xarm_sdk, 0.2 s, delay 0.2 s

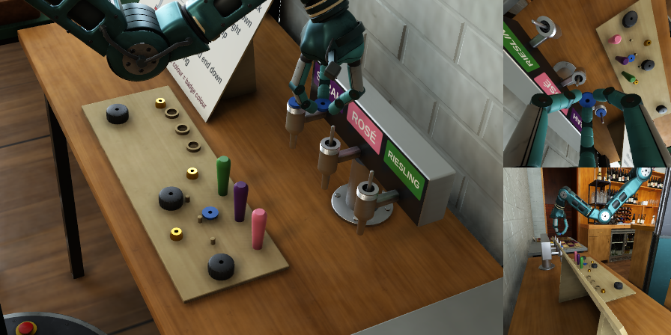R 533 231 243, -1 0 -100, -96 28 1, 22, tips 0 -18 151, 17 10 151, -17 10 151. Base. Camera 709 -799 1010, -20 72 -66, 95 30 4
arm.set_servo_cartesian([533.3, 231.2, 242.7, 179.6, -0.1, -106.4])
arm.set_gripper_position(126)
arm.move_thumb(0.0, -18.4, 151.2)
arm.move_index(16.8, 9.7, 151.3)
arm.move_middle(-17.2, 9.9, 151.5)
base.move(0.0, 0.0, 0.0)

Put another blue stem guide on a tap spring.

arm.set_servo_cartesian([554.1, 224.6, 232.1, 180.0, 0.1, -106.5])
arm.set_gripper_position(39)
arm.move_thumb(0.0, -9.2, 147.2)
arm.move_index(5.8, 0.7, 145.3)
arm.move_middle(-7.1, 3.9, 146.9)
base.move(-0.2, 0.0, 0.0)
